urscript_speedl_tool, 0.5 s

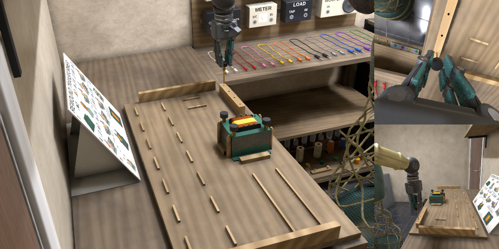R 105 569 1424, -1 100 0, -96 -1 -28, 22. Camera 728, -3 51 86, 100 5 0

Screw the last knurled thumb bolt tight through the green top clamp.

speedl(in_tool([0.180, 0.013, -0.045, 0.00, 0.00, -1.28]), a=5)
rq_move(227)
